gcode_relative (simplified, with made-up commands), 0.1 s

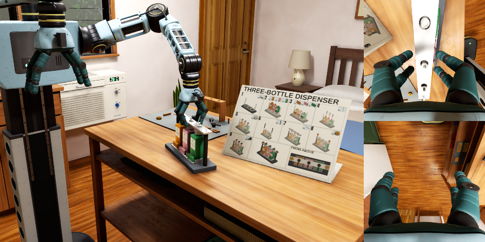R 555 -125 383, 0 0 -100, 0 100 0, 112, tips 19 -66 131, 19 66 131, -19 66 131, -19 -66 131. L 475 405 155, 1 3 -100, -31 -95 -3, 44, tips 18 30 130, 19 -30 131, -19 -30 131, -19 30 130. Base. Camera 1353 -445 548, -70 64 -31, 67 74 1

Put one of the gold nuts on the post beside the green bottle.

T2 G91 G1 X-0.1 Y0.0 Z10.1 A0.0 B0.0 C0.0 S43.8
T2 M100 (ring) 0.0 -0.5 1.0
